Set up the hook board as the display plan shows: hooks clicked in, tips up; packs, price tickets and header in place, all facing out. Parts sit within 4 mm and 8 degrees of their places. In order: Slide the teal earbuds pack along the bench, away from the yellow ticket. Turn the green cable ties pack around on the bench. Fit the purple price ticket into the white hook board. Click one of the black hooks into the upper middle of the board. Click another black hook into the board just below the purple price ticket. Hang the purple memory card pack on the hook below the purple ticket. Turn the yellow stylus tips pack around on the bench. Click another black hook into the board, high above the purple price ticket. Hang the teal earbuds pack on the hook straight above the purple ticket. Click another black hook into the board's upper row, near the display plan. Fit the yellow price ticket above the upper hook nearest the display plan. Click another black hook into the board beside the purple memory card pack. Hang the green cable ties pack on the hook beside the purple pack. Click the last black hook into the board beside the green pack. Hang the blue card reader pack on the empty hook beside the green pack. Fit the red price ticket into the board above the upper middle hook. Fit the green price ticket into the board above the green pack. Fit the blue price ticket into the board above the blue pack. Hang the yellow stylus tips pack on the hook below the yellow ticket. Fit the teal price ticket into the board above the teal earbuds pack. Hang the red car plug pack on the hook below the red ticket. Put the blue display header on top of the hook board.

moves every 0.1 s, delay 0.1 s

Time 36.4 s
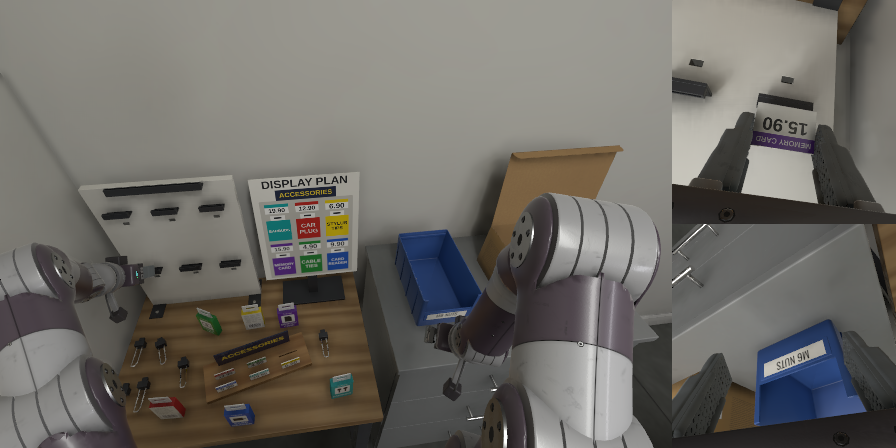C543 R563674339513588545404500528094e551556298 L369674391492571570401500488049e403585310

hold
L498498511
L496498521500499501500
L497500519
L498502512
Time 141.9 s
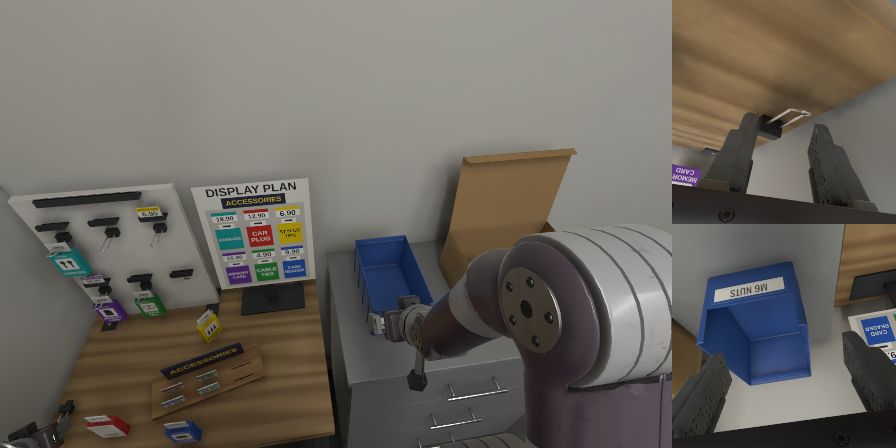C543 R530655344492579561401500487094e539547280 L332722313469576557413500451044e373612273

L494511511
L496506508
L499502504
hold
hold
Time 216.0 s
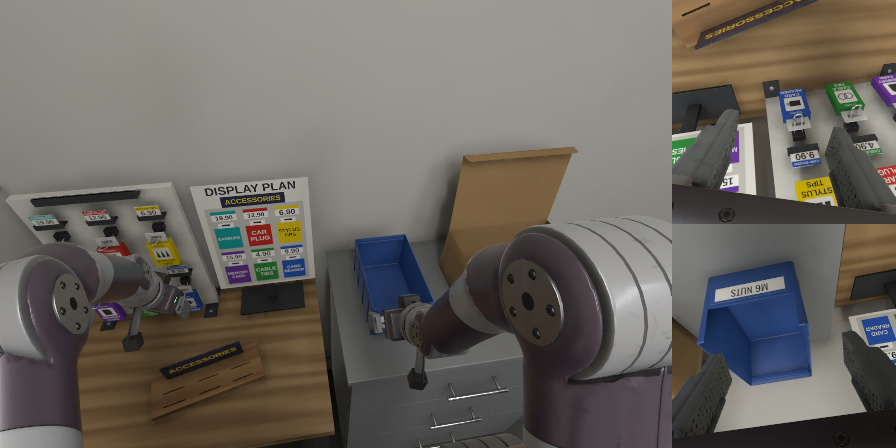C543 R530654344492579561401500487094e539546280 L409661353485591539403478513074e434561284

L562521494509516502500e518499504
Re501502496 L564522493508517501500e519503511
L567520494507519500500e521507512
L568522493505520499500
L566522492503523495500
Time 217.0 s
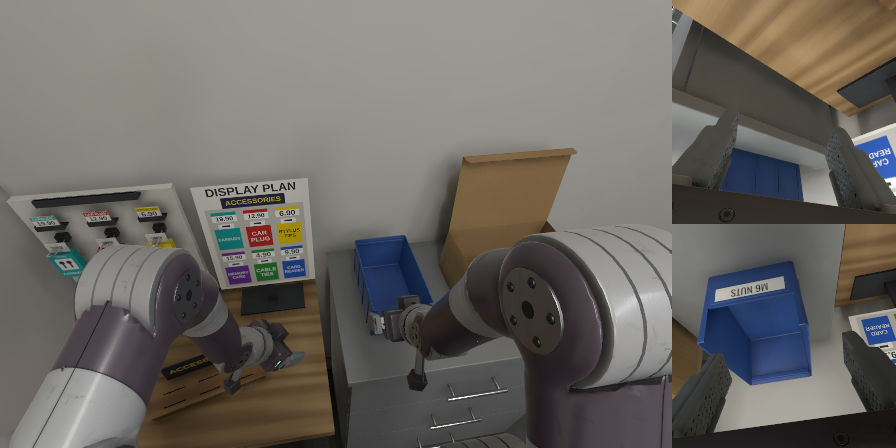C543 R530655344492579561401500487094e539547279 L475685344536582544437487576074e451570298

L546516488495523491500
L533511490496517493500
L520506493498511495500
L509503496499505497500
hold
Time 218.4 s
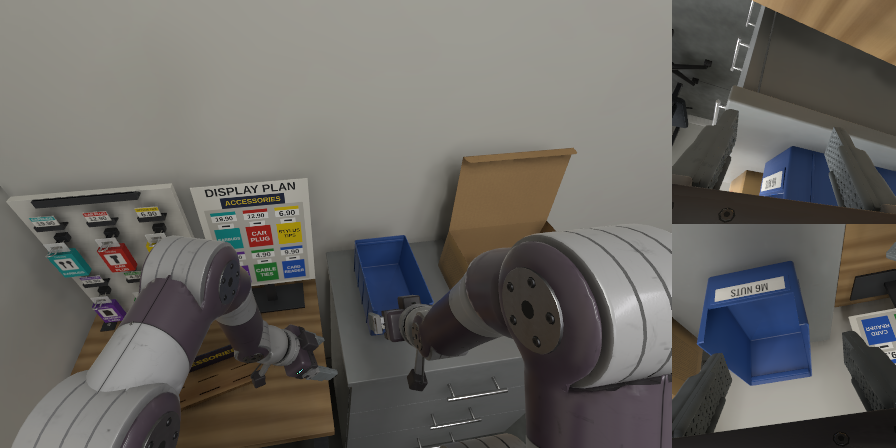C543 R530655344492579561401500487094e539547279 L493692340557579523463499593074e457580310

B505516500
B509532500
B512543501
B513545501
B511537501
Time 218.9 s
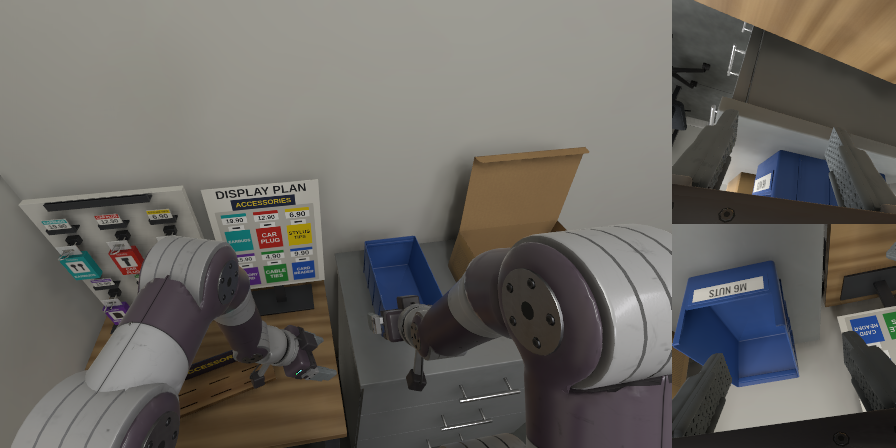C543 R528655344491579561401499486094e536546279 L491692340556579523463499593074e454580310

B506521500
hold
B500500500
hold
B501502500
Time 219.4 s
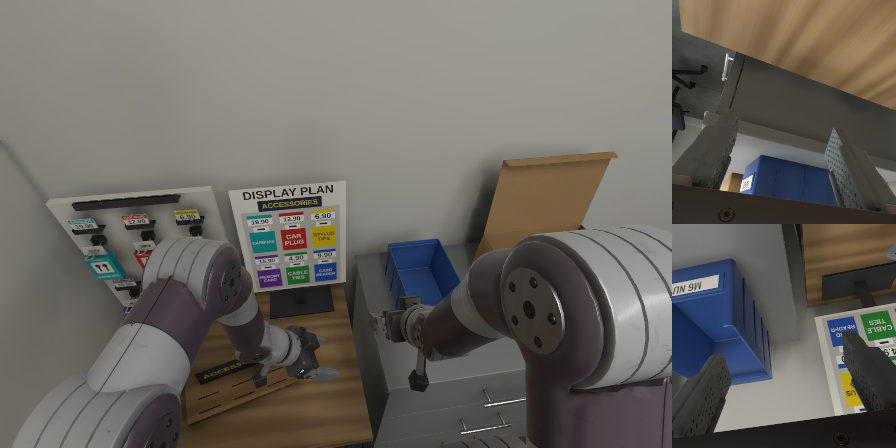C543 R530655344492579561401500487094e539547279 L494692340557579523463499593074e457579310

B501504500
B502506500
B502506500
B502506500
B502507500
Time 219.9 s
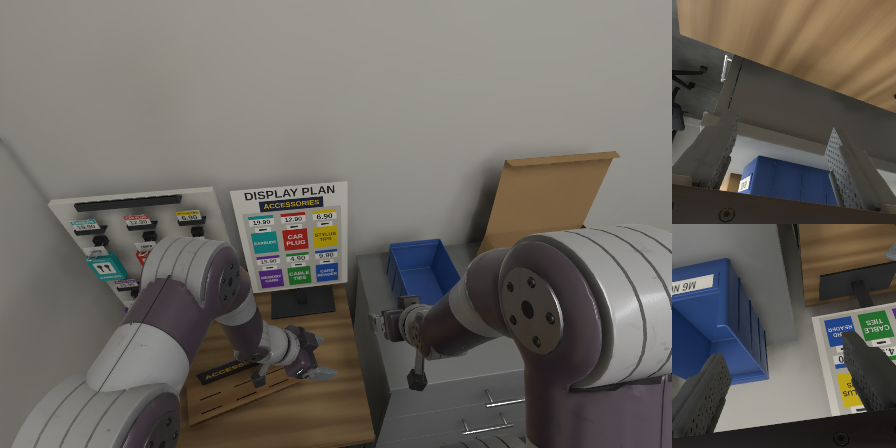C543 R530655344492579561401500487094e539547279 L493692340557579523463499593074e457580310

B502508500
B502508500
B502509500
B503510500
B503510500
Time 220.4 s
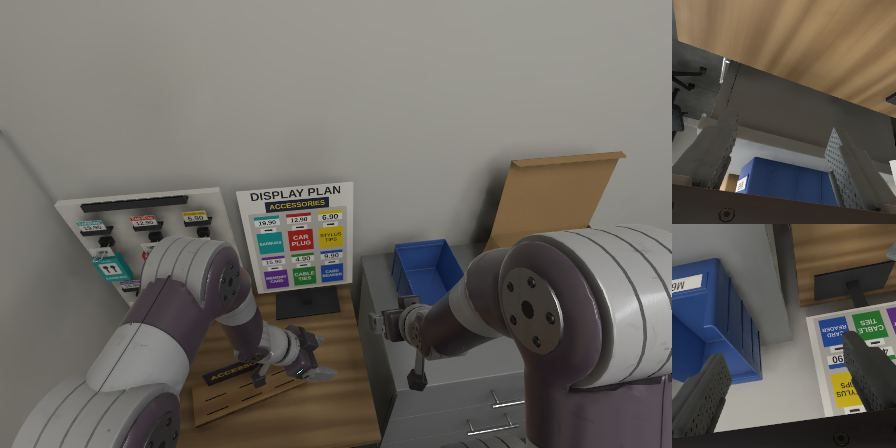C543 R530655344492579561401500487094e539547279 L493692340557579523463499593074e457580310

B503510500
B503510500
B503511500
B503511501
B503511501
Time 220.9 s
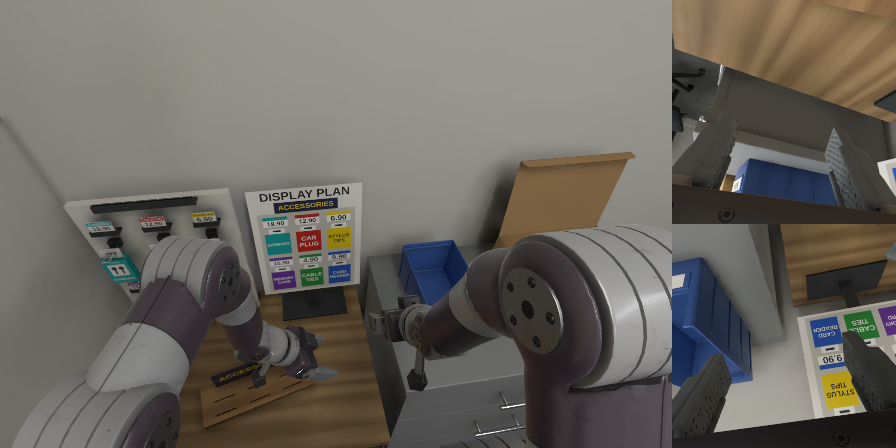C543 R530655344492579561401500487094e538547279 L493692340557579523463499593074e457580310

B503510500
B503510500
B503510500
B503510500
B503510500
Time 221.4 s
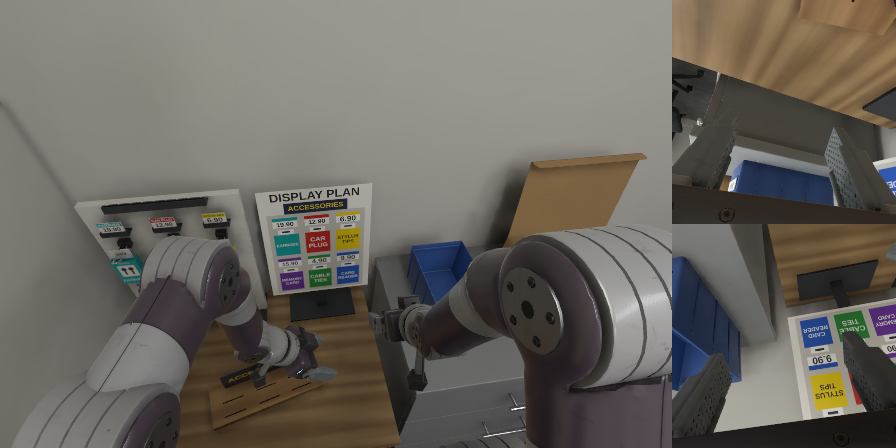C543 R530655344492579561401500487094e538547279 L493692340557579523463499593074e457580310

B503510500
B503509500
B502508500
B502507500
B502507500
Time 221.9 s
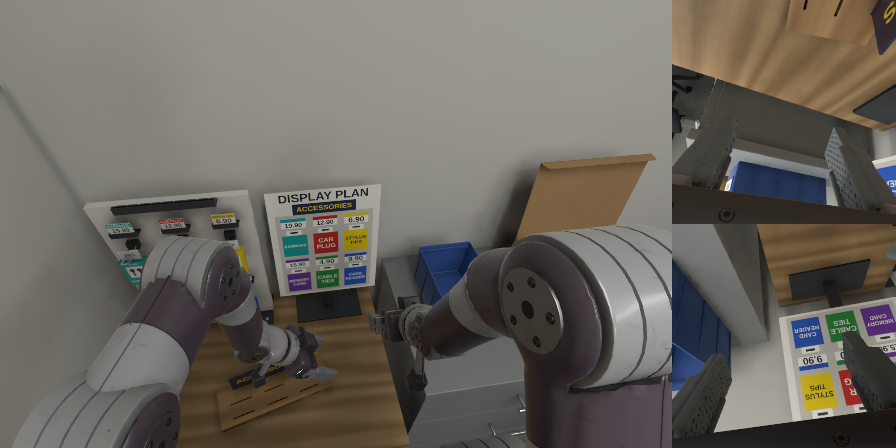C543 R530655344492579561401500487094e539547279 L493692340557579523463499593074e457580310

B502506500
B502505500
B501504500
B501504500
hold
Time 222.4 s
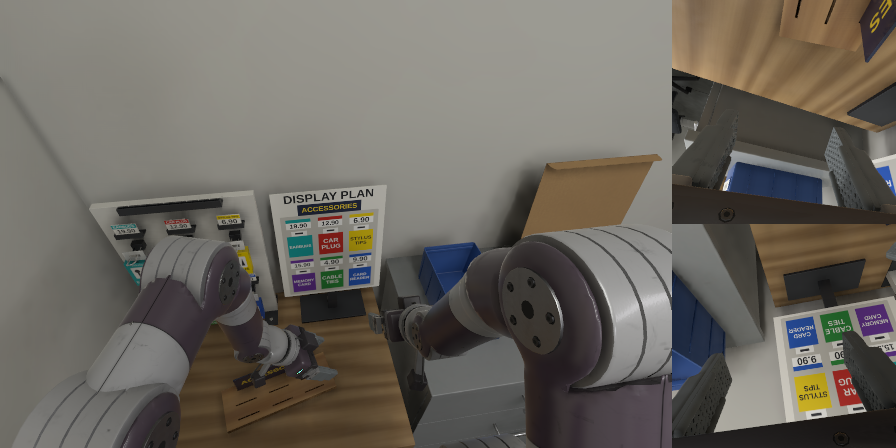C543 R530655344492579561401500487094e539547279 L493692340557579523463499593074e457580310

hold
B500501500
hold
hold
hold
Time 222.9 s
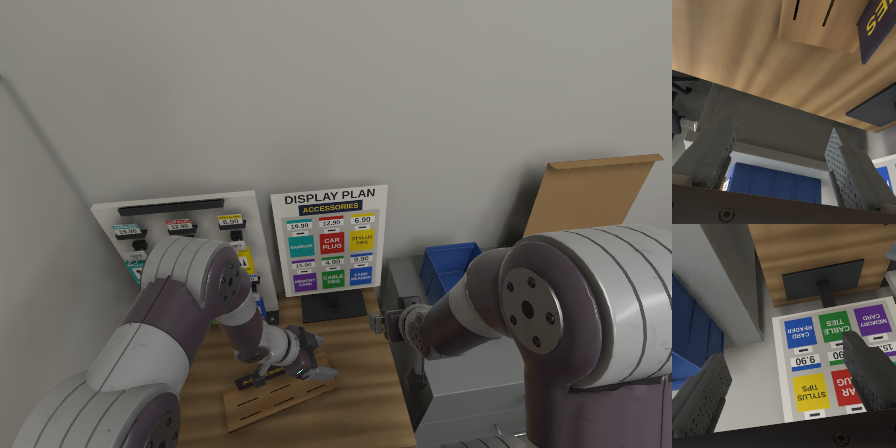C543 R530655344492579561401500487094e538547279 L493692340557579523463499593074e457580310

hold
hold
hold
hold
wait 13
B500504500
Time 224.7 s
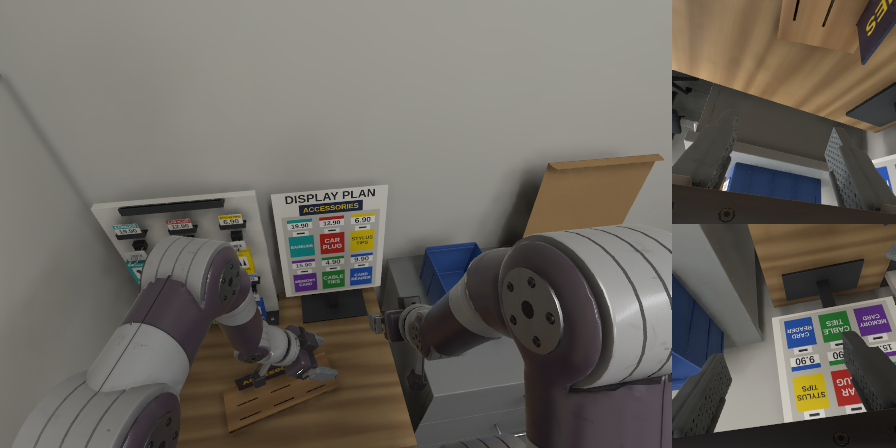C543 R530655344492579561401500487094e539547279 L493692340557579523463499593074e457580310

B500517500
B500532500
B500543500
B500542500
B500532500
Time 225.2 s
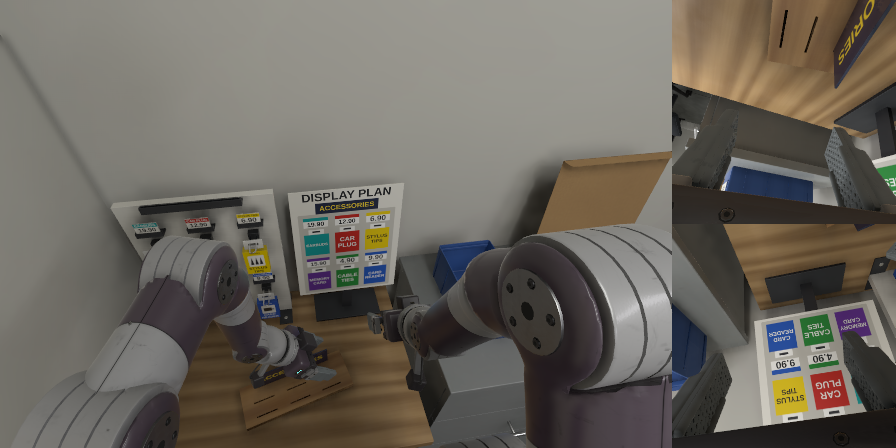C543 R529655344492579561401500486094e540546279 L492692340557579523463499593074e458580310

B501516500
B505511500
B513519500
B520530499
B522533499
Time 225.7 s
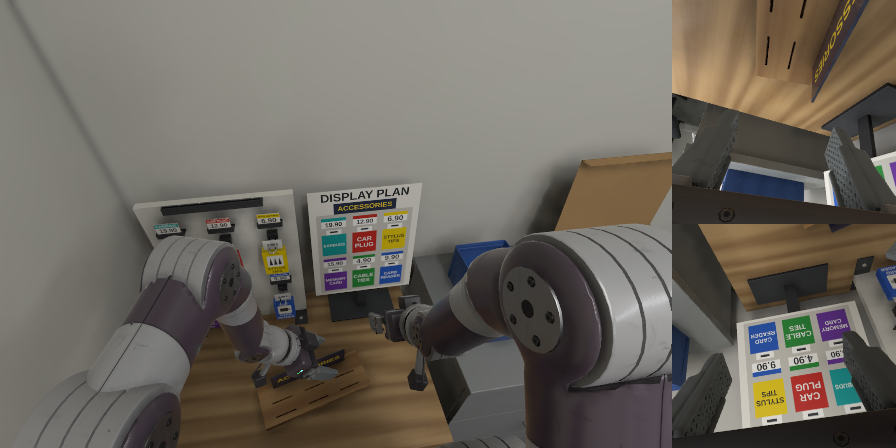C542 R528655344491579561401499487094e536547279 L491692341556580524463499593074e454580310

B516526500
hold
hold
hold
hold
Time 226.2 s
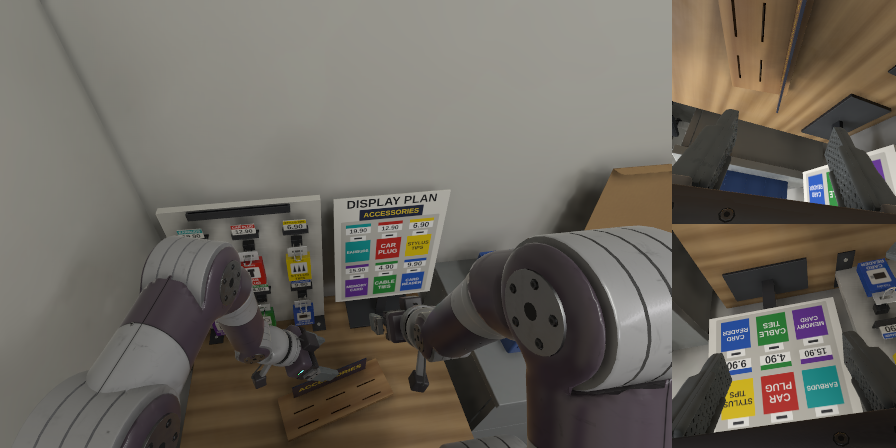C543 R531655343492579561401500487094e539546278 L494692339557579523463499593074e458579310

hold
hold
hold
hold
hold
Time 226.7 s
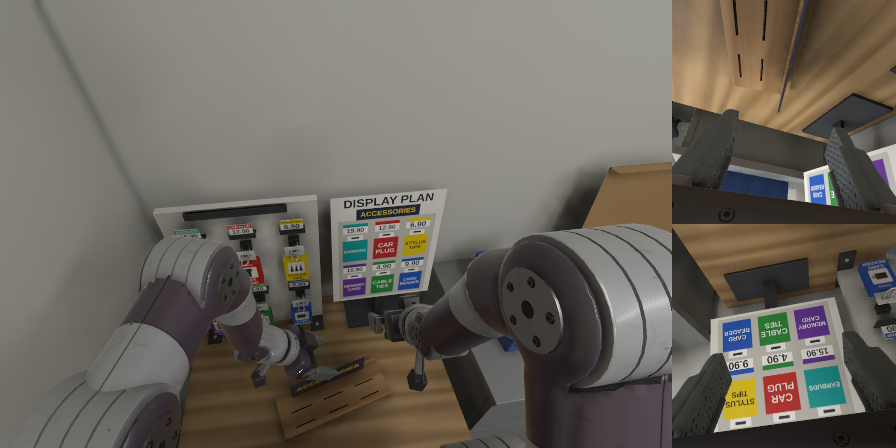C543 R530655344492579560401500487094e539547279 L493692340557579523463500593074e458580310

hold
L499502499500500500497
L499515500
L500528500500500500497
L500534500
